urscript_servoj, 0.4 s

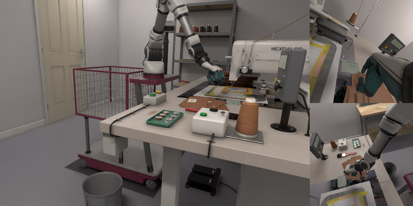R joints 54 31 29 129 18 -25 -29, 770 -356 881, 15 -7 -99, 89 -43 16, 5, tips 17 32 106, 18 62 108, 6 43 74, -10 40 66. Camera 924 -1518 1045, -40 89 -24, 91 42 3
servoj([0.9416, 0.5402, 0.5001, 2.2593, 0.3094, -0.4367, -0.5021])
rq_move(241)
set_thumb([0.017, 0.032, 0.106])
set_index([0.018, 0.062, 0.108])
set_middle([0.006, 0.043, 0.074])
set_ring([-0.010, 0.040, 0.066])

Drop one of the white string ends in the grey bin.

servoj([0.9069, 0.5458, 0.5127, 2.3048, 0.3183, -0.5013, -0.4977])
rq_move(240)
set_ring([-0.010, 0.041, 0.066])
